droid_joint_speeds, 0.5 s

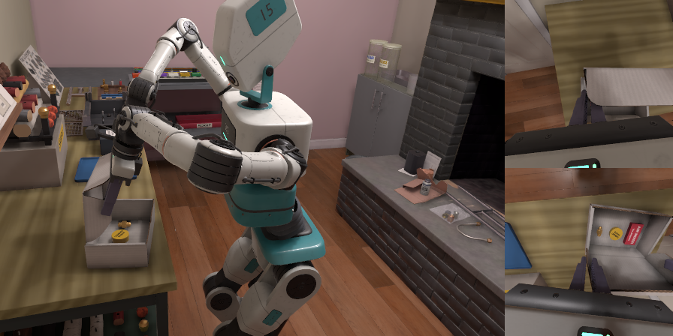R joints 142 15 -129 108 -63 54 82, 470 -59 994, 33 4 -94, 13 99 9, 13. L joints 119 44 -104 113 95 -77 70, 482 155 993, 33 -8 -94, 2 -100 9, 8. Torso joints 304. Base. Camera 378 1107 1559, -25 -87 -43, -97 24 7

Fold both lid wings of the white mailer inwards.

[-0.09, 0.18, 0.09, 0.04, -0.08, 0.06, -0.51, 0.92, -0.07, 0.10, 0.07, -0.02, 0.06, -0.02, -0.59, 0.93, 0.001, 0.000, 0.000, 0.000]
